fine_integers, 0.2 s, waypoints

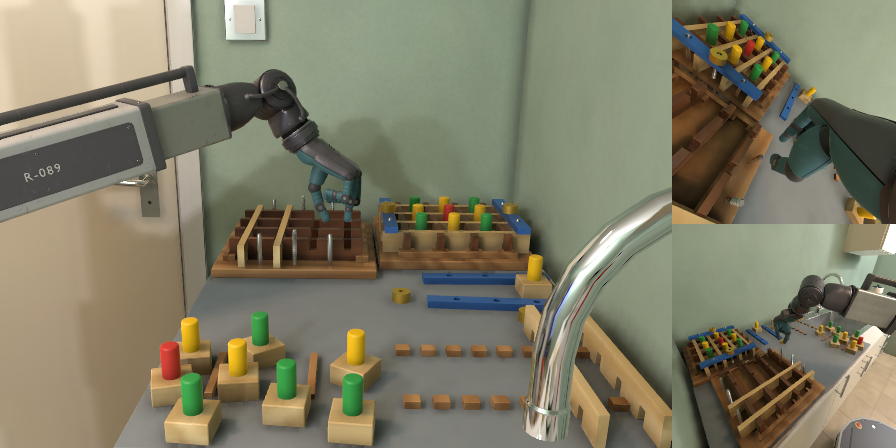R 678 196 1039, -2 -1 -100, 96 -29 -1, 7, tips 15 29 122, 15 66 123, 6 36 86, -8 31 77, -18 32 69. Base. Camera 395 -814 1338, 26 92 -29, 96 -27 1
67843,19561,103888,-25167,-18751,274,705,1498,2905,12216,1547,6608,12275,593,3612,8610,-820,3051,7676,-1845,3175,6945,0,0,0

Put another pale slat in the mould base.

74010,5362,103901,-25229,-18763,273,732,1479,2890,12217,1556,6692,12308,589,3623,8639,-840,3074,7749,-1741,3265,7111,7,-23,-1
